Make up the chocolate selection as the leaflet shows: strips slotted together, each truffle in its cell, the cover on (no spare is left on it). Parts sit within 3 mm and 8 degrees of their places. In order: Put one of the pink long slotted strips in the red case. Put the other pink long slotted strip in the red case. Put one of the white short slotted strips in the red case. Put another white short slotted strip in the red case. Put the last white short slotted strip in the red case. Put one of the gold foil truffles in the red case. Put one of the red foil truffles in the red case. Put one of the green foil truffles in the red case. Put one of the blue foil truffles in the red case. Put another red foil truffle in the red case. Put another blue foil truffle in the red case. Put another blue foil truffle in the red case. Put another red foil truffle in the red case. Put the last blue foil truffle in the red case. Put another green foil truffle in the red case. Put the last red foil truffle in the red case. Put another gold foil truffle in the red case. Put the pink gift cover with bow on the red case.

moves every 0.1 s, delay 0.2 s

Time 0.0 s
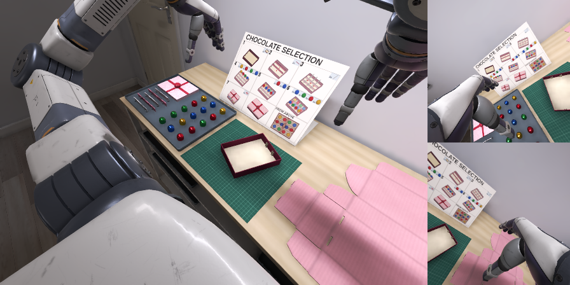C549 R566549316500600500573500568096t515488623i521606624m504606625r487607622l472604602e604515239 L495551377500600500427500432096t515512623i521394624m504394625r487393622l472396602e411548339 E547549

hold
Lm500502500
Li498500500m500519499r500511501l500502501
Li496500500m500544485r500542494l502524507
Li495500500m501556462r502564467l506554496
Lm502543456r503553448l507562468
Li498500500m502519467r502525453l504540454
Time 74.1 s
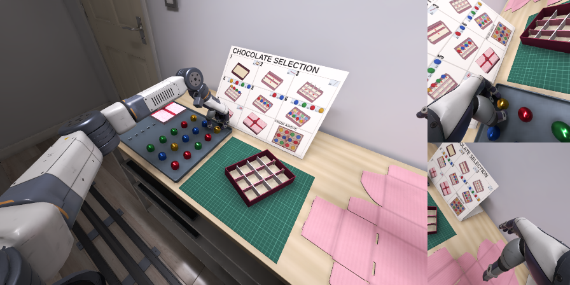C544 R605551310500600500526500597096t515488623i521606624m504606625r487607622l472604602e640540224 L504612388494600499402494483018t515476625i515430625m507457574r490459566l479461559e427570328 E515544

Lt500494500
Lt500498500
Lt501495499i501505499
Lt501490497i502511497m500500497r500500497l500500498
L500498500t501486496i502515496
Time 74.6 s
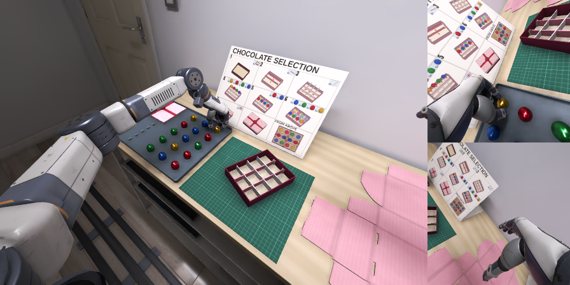C544 R605551310500600500526500597096t515488623i521606624m504606625r487607622l472604602e640540224 L504612388494600499402494483011t515471625i515433626m507457574r490459566l479461559e427570328 E515544

L501490499500501500500m500500497r500500497l501500497
L501480496t501486496i502514496m500500497r500500497
L505472484500504500500m500500497l501499498
L508471470500507500500m500500497r500500497l500500498
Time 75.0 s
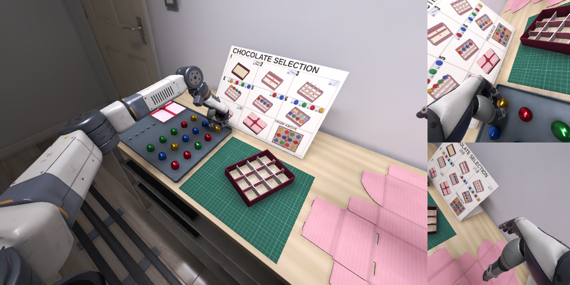C544 R605551310500600500526500597096t515488623i521606624m504606625r487607622l472604602e640540224 L504610387494600499402494484009t515470624i515435625m507457571r490459563l479461557e427570328 E515544

L511480457500510500500m500500497r500500497l500500498
L512491449499512500500
L514499445499513500500m500500497r500499497l500499498e489503496
L514502445499514500500e491504496
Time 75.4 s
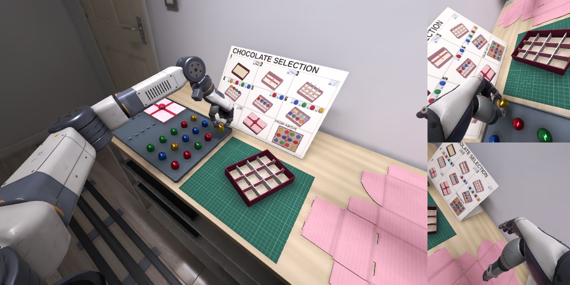C544 R605551310500600500526500597096t515488623i521606624m504606625r487607622l472604602e640540224 L507601374494600500400494494009t515470624i516435625m507456567r490460560l479460554e423567328 E515544

L514503445499513500500m500500497r500499498l500499498e494504497
L514504445499513500500
L514503446500513500500
L513503451500512500500t502486496m500499499r500499499l500499499
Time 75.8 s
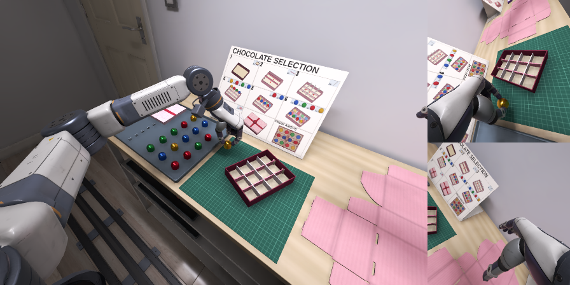C544 R605551310500600500526500597096t515488623i521606624m504606625r487607622l472604602e640540224 L513601352494600501401494512009t515470624i516435625m507456564r490459557l478459552e420569326 E515544

L509502463499509500500
L506501475499506500500
L503501487
hold
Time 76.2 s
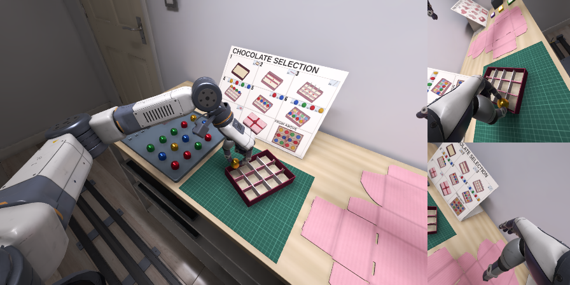C544 R605551310500600500526500597096t515488623i521606624m504606625r487607622l472604602e640540224 L517602335494600502404494527009t515470624i516435625m507456563r490458556l478458551e420571326 E515544

hold
L500500500
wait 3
L501506500t501490497i501510497r499499499
L501512501t501492498i501508498
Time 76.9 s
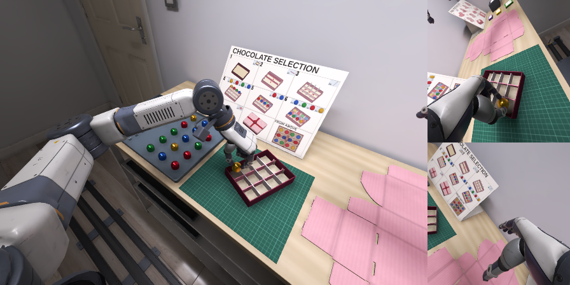C544 R605551310500600500526500597096t515488623i521606624m504606625r487607622l472604602e640540224 L518602332494600502404494528009t515470624i516435625m507455563r490458556l478458551e421572326 E515544

L501515501t501494498i501506498r500499500
L501513501t500495499i500505499m500500501r500500501l501500501
L501511500i500505499m499500502r500501502l501501502
L500509500t500496499i500504499m499500503r500501503
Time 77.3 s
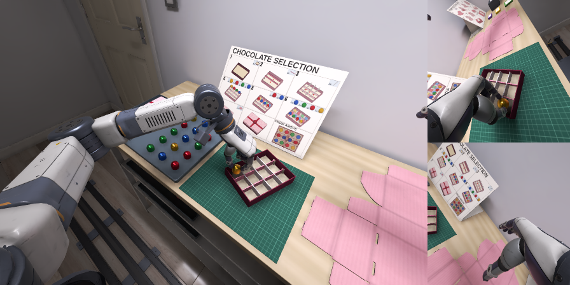C544 R605551310500600500526500597096t515488623i521606624m504606625r487607622l472604602e640540224 L518606333494600502404494528010t515470624i515435625m507455563r490457556l478458551e421573326 E515544

L500506500m500500503l500501502
Lt500497499i500503499m500500502
Lt500499500i500501500m500500499r500500499l500500499
Lt500501500i500498500
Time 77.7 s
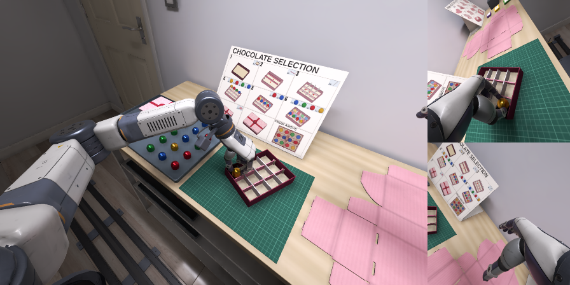C544 R605551310500600500526500597096t515488623i521606624m504606625r487607622l472604602e640540224 L518610333494600502404494528011t515471624i515435625m506456566r490458559l478459553e421575325 E515544

Lt500503500i500496500
Lt500502500
hold
L500499500
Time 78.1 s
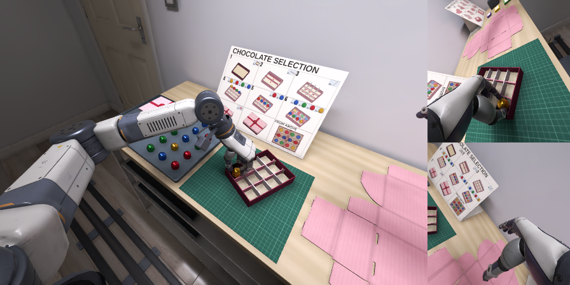C544 R605551310500600500526500597096t515488623i521606624m504606625r487607622l472604602e640540224 L518610333494600502404494528013t515473625i515434625m506456564r490458558l478459552e421575325 E515544

L498490501500500500500i500497501
L494481503500499500500t500503500i500495501
L481477510500495499500t500504500i500498501m500500501r500500501l500500501e482486497
L467481516500491499500t500503500m500501505r500500503l501501504e469486491
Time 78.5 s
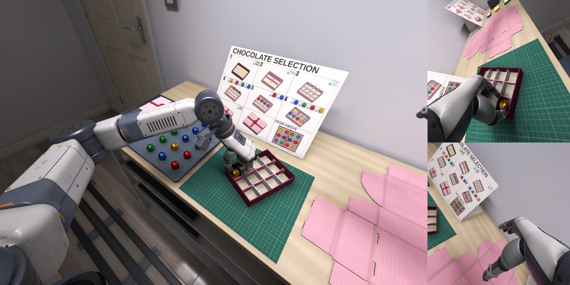C544 R605551310500600500526500597096t515488623i521606624m504606625r487607622l472604602e640540224 L518609333494600501404494528015t515473624i515431625m506456564r490458558l478459552e421575325 E515544

L456489522500488498500t500501500i500501500m500500506r500501504l500501503
L452498524500487498500m500500506
L450504525499487498500m500500502r500500502l500500502
L450505525499487499500m500500502r500500502
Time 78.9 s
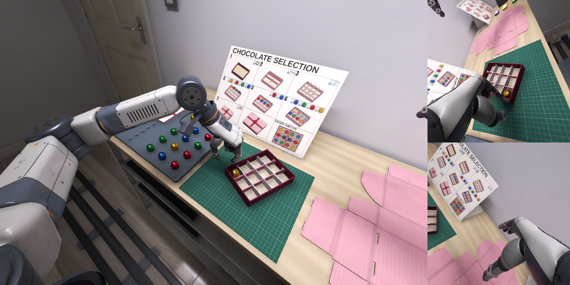C544 R605551310500600500526500597096t515488623i521606624m504606625r487607622l472604602e640540224 L507601338496600501402496518019t515477624i515429626m506457568r490459560l479460555e410570322 E515544

L452506524500487499500m500500502r500500502
L457505522500488499500r500500502l500500502
L467504517500491499500m500500502r500500502
L477503512500494499500m500500502r500500502
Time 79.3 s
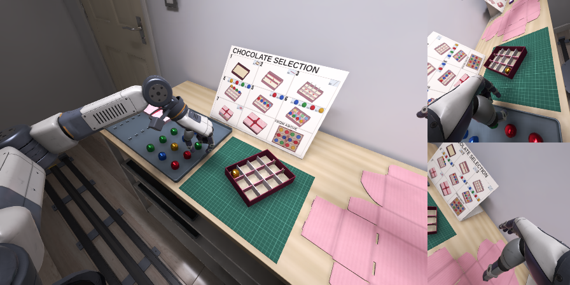C544 R605551310500600500526500597096t515488623i521606624m504606625r487607622l472604602e640540224 L487603348498600500400498500019t515477624i515429626m506457572r490459563l478460557e394569312 E515544

L489502506500497500500l501500501e493496494
L496501502r500501501e497496498
Lr500501501
Ll500501501
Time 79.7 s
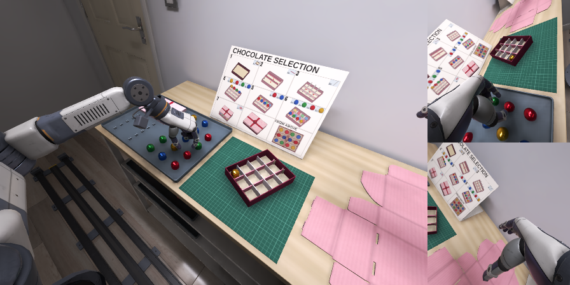C544 R605551310500600500526500597096t515488623i521606624m504606625r487607622l472604602e640540224 L477604353500600500401500490018t515477624i515429626m506457574r490459565l478460559e388568307 E515544

hold
hold
L500506499
L500512499
L500516499
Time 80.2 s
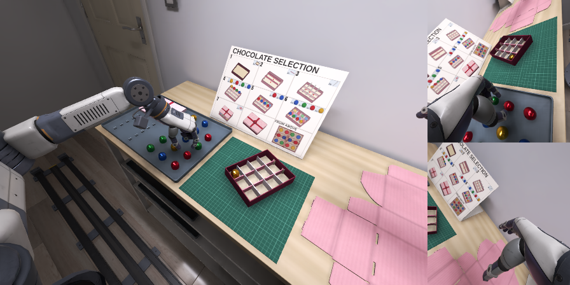C544 R605551310500600500526500597096t515488623i521606624m504606625r487607622l472604602e640540224 L477604353499600500401499490019t515477624i515429626m506457574r490460566l479461560e388568307 E515544

L500515499
L500513499
L500511499
L500507500
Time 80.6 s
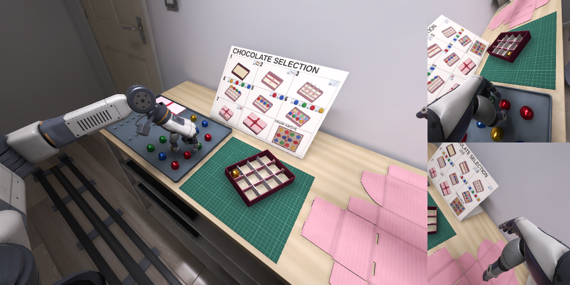C544 R605551310500600500526500597096t515488623i521606624m504606625r487607622l472604602e640540224 L477610353499600500401499490019t515477624i515429626m506457574r490460566l478461560e388569306 E515544

hold
hold
Lt500495500i500506500
hold
Lt500495500i500506500
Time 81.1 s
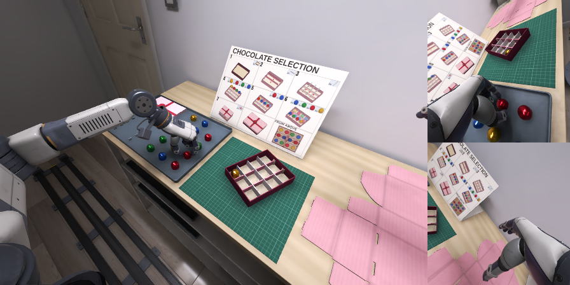C544 R605551310500600500526500597096t515488623i521606624m504606625r487607622l472604602e640540224 L477613353499600500401499490019t515477624i515429626m506457574r490460566l479461560e388570306 E515544

Lt500495500i500507500
Lt500497499i500505499
Lt501492498i502510497m500500498r500499498l500499498
Lt501486496i502514495m500500497r500500497l501500497
Lt501485495l501499497
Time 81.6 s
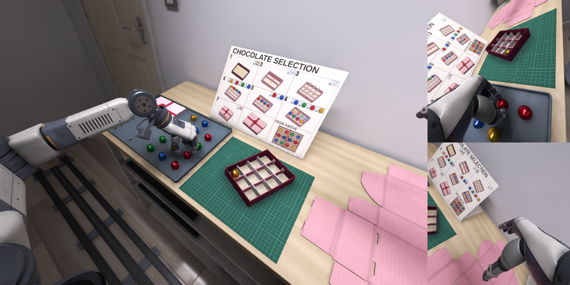C544 R605551310500600500526500597096t515488623i521606624m504606625r487607622l472604602e640540224 L477612353499600500401499490011t515472625i515435626m506457574r490460566l479461560e388570306 E515544

L500498500t502483496i502514496m500500497r500500497l501499497
L501491500m500500497r500500497
L503481499500499500500t501485496m500500497r500500497l500500498
L513474496500497500500i502515495m500500497r500500497l500500498
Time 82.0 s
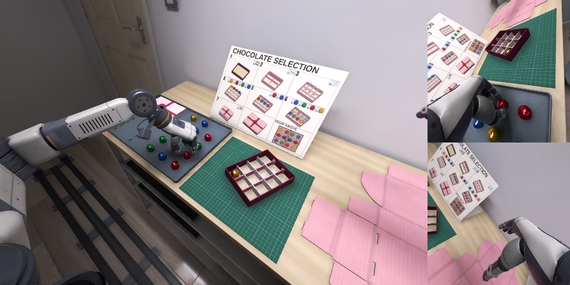C544 R605551310500600500526500597096t515488623i521606624m504606625r487607622l472604602e640540224 L477612353499600500401499490010t515471624i515437625m506456571r490460563l479460557e388570306 E515544

L526472492500494500500
L539479488500491500500m500500497r500499497l500499498
L547489486500489500500e526499522
L552497484500489500500m500500497l500499498e531501524
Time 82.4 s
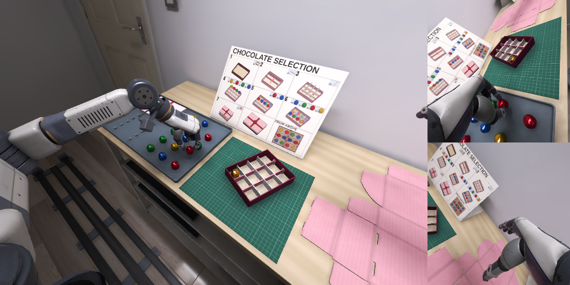C544 R605551310500600500526500597096t515488623i521606624m504606625r487607622l472604602e640540224 L482603351499600500401499486009t515471624i515437626m507456567r490460560l479460554e390568308 E515544

L552501484500488500500m500500497r499499498
L552503484500488500500
L551503484500488499500
L549503485501489499500m500499499r500498499l500499499
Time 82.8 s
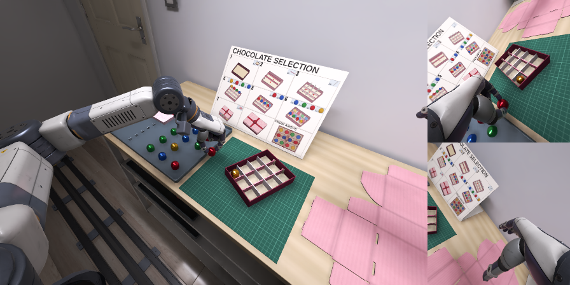C544 R605551310500600500526500597096t515488623i521606624m504606625r487607622l472604602e640540224 L502601345499600499404498471009t515471624i515437625m507456564r490459557l478459552e402569318 E515544

L544503486501490500500
L534502489500492500500
L523501493500495500500
L511501497500497500500
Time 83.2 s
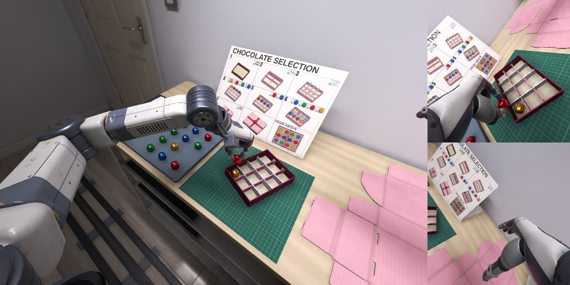C544 R605551310500600500526500597096t515488623i521606624m504606625r487607622l472604602e640540224 L521602340499600500410499457010t515471624i515437625m507455562r490457556l478458551e419572325 E515544

hold
hold
hold
hold
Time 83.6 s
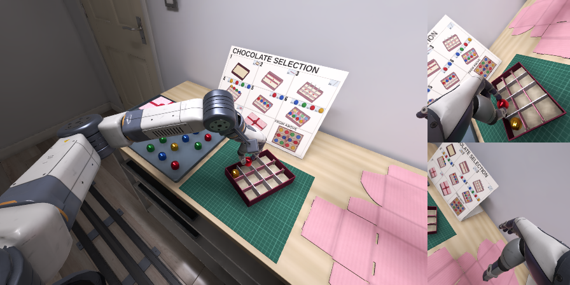C544 R605551310500600500526500597096t515488623i521606624m504606625r487607622l472604602e640540224 L527603338499600499412499452010t515471624i515437625m507455562r490457556l478458551e425572327 E515544

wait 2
L500506500t502489497i502511497
L499512501t501491498i501509498
L499514501t501493498i501507498m500500501
L499512501500501499500t501494498i501506498m500500502r500501501l501501501
L500510500t501495499m500500503r500501502l501501502
